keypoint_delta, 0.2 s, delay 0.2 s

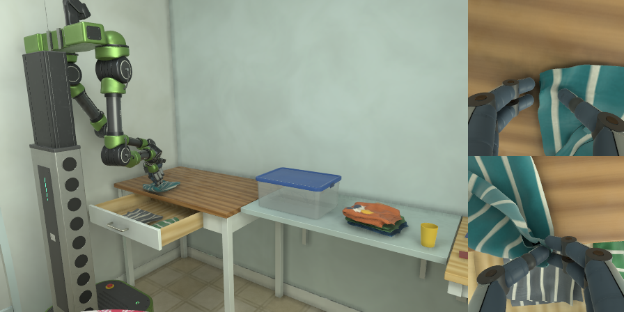R -469 549 1945, 18 95 27, 79 3 -61, 0, tips 0 -5 141, 12 7 144, -12 7 144. L -531 598 2222, -2 100 4, 81 4 -59, 29, tips 0 24 146, 12 -22 147, -12 -22 147. Base. Camera 1400, 0 20 98, 100 2 0

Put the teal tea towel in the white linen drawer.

R500500500t500515492i500486493m500486493 L498494501507499496500500501t500502499i500498499m500499499 B500500500
